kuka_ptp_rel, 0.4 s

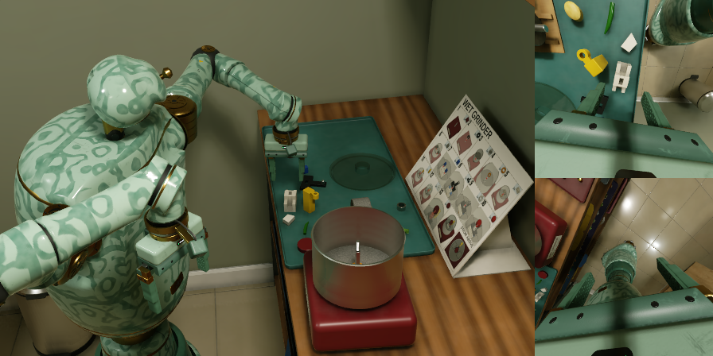R joints 162 55 -122 132 164 -105 116, 312 -229 327, 1 0 -100, -29 -96 0, 110. L joints 91 106 -94 134 114 -97 -17, 275 438 104, -1 -1 -100, -97 -25 1, 64. Torso joints 317. Base. Camera 767 -914 1091, -31 76 -57, 94 34 -6

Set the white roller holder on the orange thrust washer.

R: PTP_REL {A1 -0.13, A2 -0.12, A3 0.01, A4 -0.12, A5 -0.06, A6 0.05, A7 -0.06}
L: PTP_REL {A1 -0.88, A2 -1.17, A3 -2.37, A4 -1.37, A5 -3.34, A6 3.36, A7 -1.39}
L: GRIP(44.3)
